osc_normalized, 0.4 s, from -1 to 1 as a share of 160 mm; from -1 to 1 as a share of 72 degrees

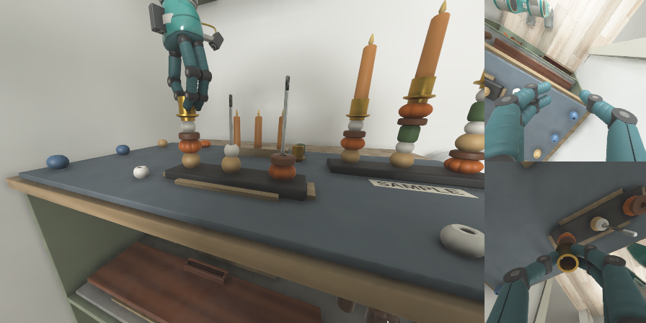R 515 74 157, 1 0 -100, -75 -66 -1, 18, tips 0 -17 144, 12 16 146, -12 21 146. L 405 340 187, 0 0 -100, -9 100 0, 42, tips 0 30 146, 12 -29 146, -12 -29 147. Base. Head -4 16. Camera 186 -7 131, 96 -7 -27, -7 -100 0

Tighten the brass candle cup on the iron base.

[-0.008, -0.018, -0.007, -0.006, 0.002, -0.620, 0.94, 0.000, 0.000, 0.000, 0.000, 0.000, 0.000, 0.000, 0.000, 0.000, 0.000, 0.000, 0.000, 0.000, 0.000, 0.000, 0.32, 0.000, 0.000, 0.000, 0.000, 0.000, 0.000, 0.000, 0.000, 0.000, 0.000, 0.000, 0.000, 0.000, 0.000]
